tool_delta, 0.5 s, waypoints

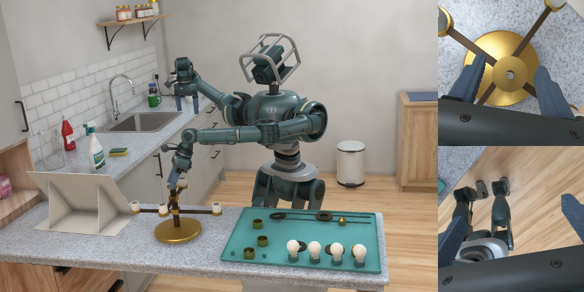R -186 483 2008, 0 100 0, -70 0 72, 110. L -253 695 1666, -47 88 -11, -21 1 98, 56. Base. Camera 920, -3 32 95, 100 9 0

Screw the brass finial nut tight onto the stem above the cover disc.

R499499500 L418437444500493485492 B500500500
